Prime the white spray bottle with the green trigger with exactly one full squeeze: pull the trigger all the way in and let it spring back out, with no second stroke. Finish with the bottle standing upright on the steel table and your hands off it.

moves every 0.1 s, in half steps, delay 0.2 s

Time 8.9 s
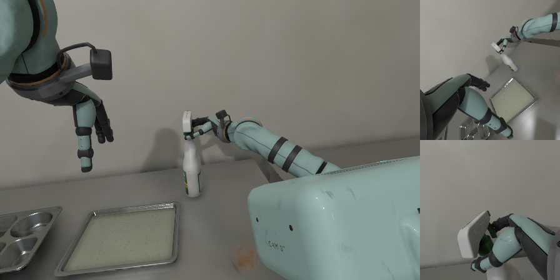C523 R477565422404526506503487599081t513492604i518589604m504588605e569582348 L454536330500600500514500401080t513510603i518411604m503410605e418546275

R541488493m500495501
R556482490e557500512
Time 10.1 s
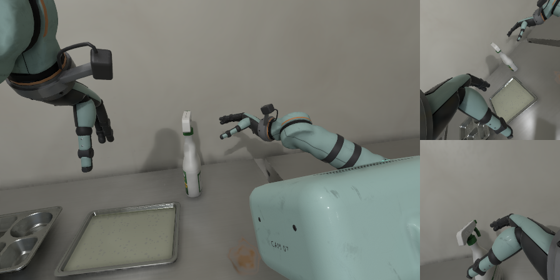C523 R504559406404525507503487599081t513489603i518589604m504590605e605585350 L454536330500600500514500401080t513510603i518411604m503410605e418546275

hold
hold
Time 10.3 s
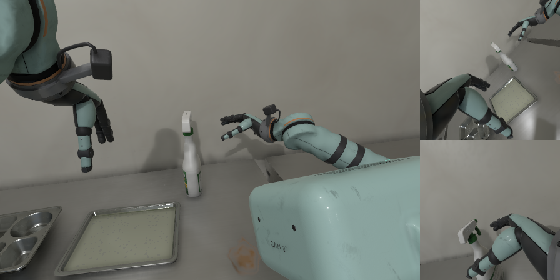C523 R504559405404526506503487599081t513489603i518589604m504590605e605585350 L454536330500600500514500401080t513510603i518411604m503410605e418546275

hold
R501496498
R498498499
R498500499
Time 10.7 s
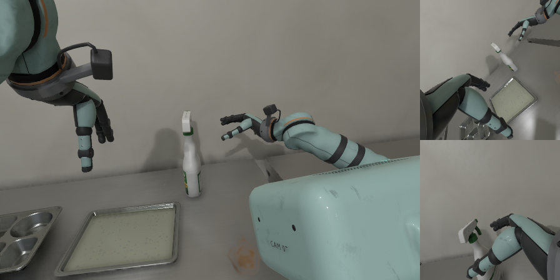C523 R504559405404526506503487599081t513489603i518589604m504590605e605585350 L454536330500600500514500401080t513510603i518411604m503410605e418546275

hold
hold
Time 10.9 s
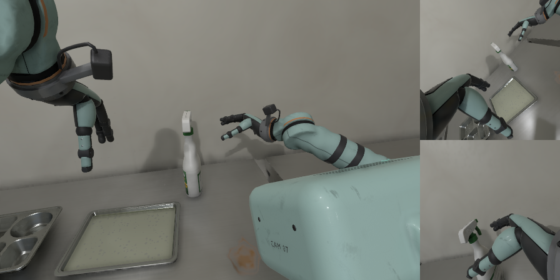C523 R504559405404526506503487599081t513489603i518589604m504590605e605585350 L454536330500600500514500401080t513510603i518411604m503410605e418546275

hold
hold
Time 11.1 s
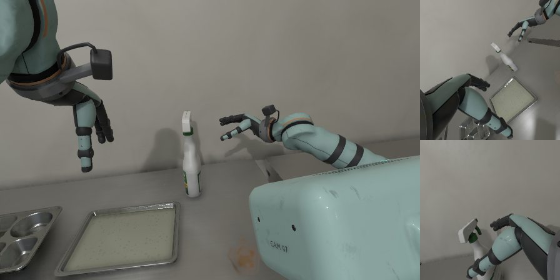C523 R504559405404526506503487599081t513489603i518589604m504590605e605585350 L454536330500600500514500401080t513510603i518411604m503410605e418546275

hold
R503496499
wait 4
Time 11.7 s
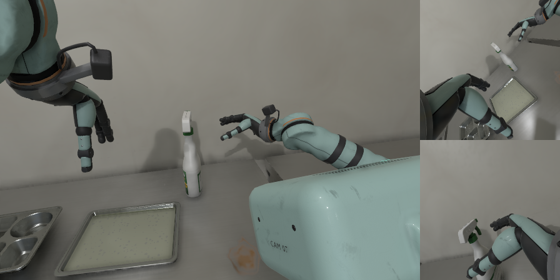C523 R504559405404526506503487599081t513489603i518589604m504590605e605585350 L454536330500600500514500401080t513510603i518411604m503410605e418546275

hold
hold
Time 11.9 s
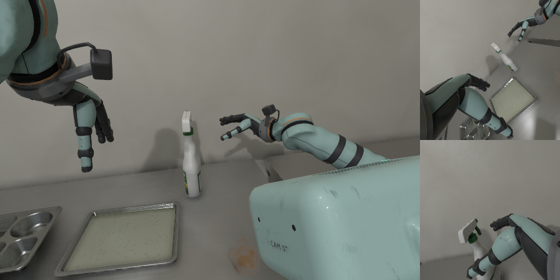C523 R504559405404526506503487599081t513489603i518589604m504590605e605585350 L454536330500600500514500401080t513510603i518411604m503410605e418546275

hold
hold
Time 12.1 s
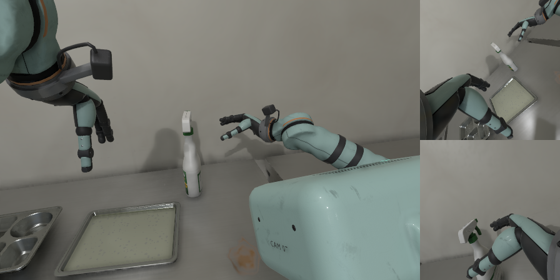C523 R504559405404526506503487599081t513489603i518589604m504590605e605585350 L454536330500600500514500401080t513510603i518411604m503410605e418546275

hold
hold
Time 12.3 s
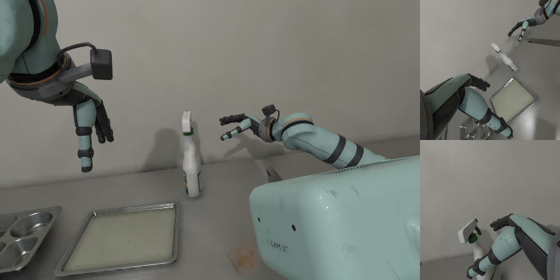C523 R504559405404526506503487599081t513489603i518589604m504590605e605585350 L454536330500600500514500401080t513510603i518411604m503410605e418546275

done
